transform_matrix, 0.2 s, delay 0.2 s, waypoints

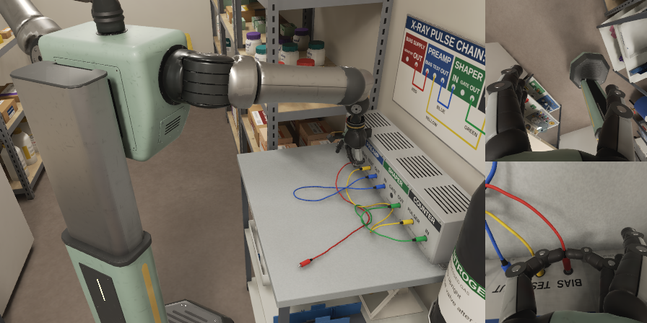R 615 -449 47, 6 -2 -100, 80 61 3, 1, tips 0 -12 129, 23 88 140, 0 7 131, -23 88 140. L 373 357 327, 0 0 -100, 0 -100 0, 126, tips 0 76 145, 23 -74 147, 0 -74 147, -23 -74 147. Camera -592 -688 819, 73 42 -54, 47 -88 -4
right matrix: -0.603 0.795 0.061 0.615 0.796 0.605 -0.025 -0.449 -0.057 0.033 -0.998 0.047; gripper: 0.001; thumb: 0.000 -0.012 0.129; index: 0.023 0.088 0.140; middle: 0.000 0.007 0.131; ring: -0.023 0.088 0.140
left matrix: 1.000 0.000 -0.002 0.373 0.000 -1.000 -0.001 0.357 -0.002 0.001 -1.000 0.327; gripper: 0.126; thumb: 0.000 0.076 0.145; index: 0.023 -0.074 0.147; middle: 0.000 -0.074 0.147; ring: -0.023 -0.074 0.147

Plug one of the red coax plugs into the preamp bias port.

right matrix: -0.595 0.796 0.109 0.622 0.792 0.604 -0.089 -0.453 -0.137 0.034 -0.990 0.049; gripper: 0.000; thumb: 0.000 -0.009 0.127; index: 0.023 0.086 0.142; middle: 0.000 0.001 0.128; ring: -0.023 0.085 0.142
left matrix: 1.000 0.000 -0.002 0.373 0.000 -1.000 -0.002 0.357 -0.002 0.002 -1.000 0.327
